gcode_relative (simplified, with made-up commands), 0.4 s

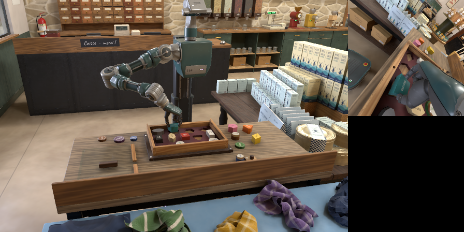R 373 -199 67, -1 0 -100, 8 100 0, 26, tips 17 18 124, 16 74 125, 6 45 63, -10 43 56, -22 42 51. Base. Camera 1646 -576 699, -88 26 -40, 28 96 1

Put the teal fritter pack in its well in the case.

G91 G1 X0.6 Y0.8 Z-11.4 A-0.4 B-1.7 C-0.5 S11.5
M100 (thumb) -1.1 -0.5 0.9
